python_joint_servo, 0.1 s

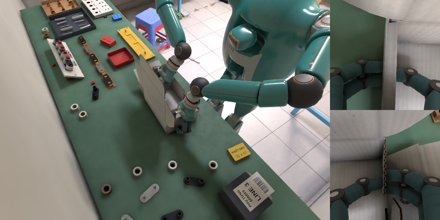R joints 97 45 -99 105 -129 71 10, 547 -121 40, 57 -14 -81, -13 -99 9, 0, tips 0 -9 129, 12 7 131, -12 5 131. L joints 94 43 -95 90 -110 58 -20, 570 97 11, 37 -4 -93, -10 -100 0, 6, tips 0 13 126, 12 -9 126, -12 -9 126. Torso joints 477. Base. Camera 842 424 751, -32 -48 -82, -83 56 -1
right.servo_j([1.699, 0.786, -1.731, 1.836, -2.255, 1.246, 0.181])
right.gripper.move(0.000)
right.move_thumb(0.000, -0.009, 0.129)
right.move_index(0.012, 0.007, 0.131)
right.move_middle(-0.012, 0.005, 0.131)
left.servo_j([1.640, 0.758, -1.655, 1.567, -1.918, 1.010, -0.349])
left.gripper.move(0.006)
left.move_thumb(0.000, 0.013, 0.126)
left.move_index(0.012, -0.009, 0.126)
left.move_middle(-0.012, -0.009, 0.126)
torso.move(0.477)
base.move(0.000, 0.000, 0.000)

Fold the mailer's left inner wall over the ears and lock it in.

right.servo_j([1.700, 0.783, -1.732, 1.830, -2.247, 1.240, 0.168])
right.move_thumb(0.000, 0.008, 0.113)
right.move_index(0.012, -0.007, 0.124)
right.move_middle(-0.012, -0.010, 0.120)
left.servo_j([1.621, 0.782, -1.635, 1.575, -1.899, 0.955, -0.388])
left.gripper.move(0.001)
left.move_thumb(0.000, 0.004, 0.123)
left.move_index(0.012, 0.005, 0.122)
left.move_middle(-0.012, 0.004, 0.122)
